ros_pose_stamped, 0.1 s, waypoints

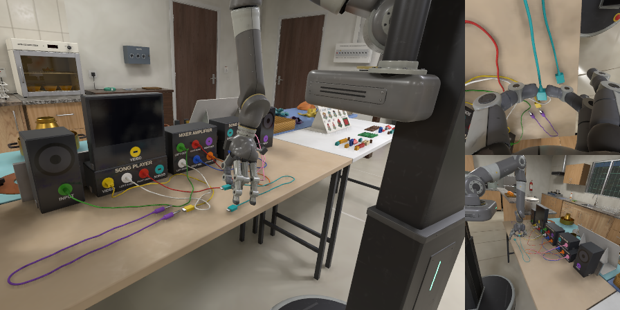R 338 257 58, -2 26 -97, -100 3 3, 12, tips 0 -20 158, 30 93 177, 0 15 160, -30 93 177. Base. Camera -344 649 437, 82 -47 -32, -49 -87 4
pose: {position: {x: 0.3385, y: 0.2567, z: 0.0579}, orientation: {x: -0.688, y: 0.714, z: 0.100, w: 0.084}}
gripper: {position: 0.0124}
thumb: {thumb_x: 0.0000, thumb_y: -0.0204, thumb_z: 0.1579}
index: {index_x: 0.0303, index_y: 0.0934, index_z: 0.1767}
middle: {middle_x: 0.0000, middle_y: 0.0153, middle_z: 0.1599}
ring: {ring_x: -0.0303, ring_y: 0.0932, ring_z: 0.1768}
base: {forward: 0.0000, left: 0.0000, turn_left: 0.000}

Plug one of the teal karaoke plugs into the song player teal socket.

pose: {position: {x: 0.3447, y: 0.2626, z: 0.0827}, orientation: {x: -0.688, y: 0.714, z: 0.100, w: 0.084}}
gripper: {position: 0.0000}
thumb: {thumb_x: 0.0000, thumb_y: -0.0103, thumb_z: 0.1520}
index: {index_x: 0.0303, index_y: 0.0935, index_z: 0.1766}
middle: {middle_x: 0.0000, middle_y: -0.0006, middle_z: 0.1508}
ring: {ring_x: -0.0303, ring_y: 0.0936, ring_z: 0.1765}
base: {forward: 0.0003, left: 0.0000, turn_left: -0.001}
